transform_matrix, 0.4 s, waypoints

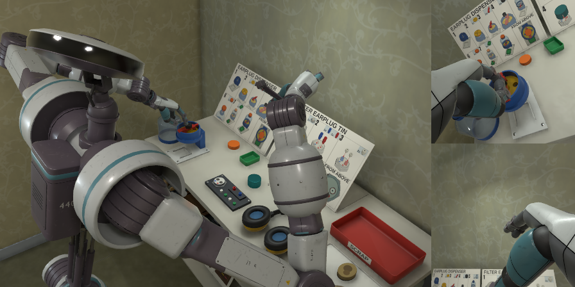R 641 -70 561, 40 74 -55, 89 -15 43, 119, tips 21 -14 152, 30 130 154, 6 130 155. L 532 498 172, 1 0 -100, -100 -8 -1, 0, tips 45 -95 117, 39 -133 150, 8 -50 80. Camera -253 -874 1193, 49 65 -58, 80 -60 0
right matrix: -0.235 0.888 0.395 0.641 0.658 -0.154 0.737 -0.070 0.716 0.433 -0.548 0.561; gripper: 0.119; thumb: 0.021 -0.014 0.152; index: 0.030 0.130 0.154; middle: 0.006 0.130 0.155
left matrix: 0.078 -0.997 0.005 0.532 -0.997 -0.078 0.003 0.498 -0.003 -0.006 -1.000 0.172; gripper: 0.000; thumb: 0.045 -0.095 0.117; index: 0.039 -0.133 0.150; middle: 0.008 -0.050 0.080

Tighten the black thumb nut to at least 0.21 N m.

right matrix: -0.233 0.887 0.398 0.641 0.660 -0.157 0.735 -0.071 0.715 0.434 -0.549 0.561
left matrix: 0.075 -0.997 0.005 0.544 -0.997 -0.075 0.001 0.521 0.000 -0.005 -1.000 0.182; thumb: 0.045 -0.096 0.117; index: 0.039 -0.135 0.150
